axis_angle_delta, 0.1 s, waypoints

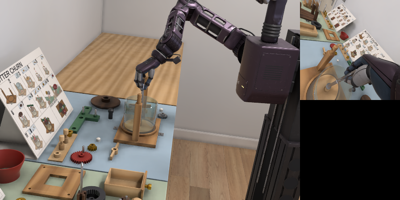R 495 -19 194, 5 2 -100, 94 35 5, 0, tips 12 31 104, 20 45 106, 5 43 105, -8 36 47, -18 36 42. Base. Camera 606 1352 710, -10 -92 -38, -99 6 10

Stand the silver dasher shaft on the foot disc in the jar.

position: 0.0 -0.4 0.0; rotation: -0.18 -0.85 -0.50 1.0; gripper: 0.0; thumb: 0.0 0.9 -0.3; index: -0.2 -0.6 -0.2; middle: -0.1 -0.3 -0.2; ring: 0.0 -0.1 0.1; little: 0.0 0.0 0.0
base: 0.0 0.0 -0.1
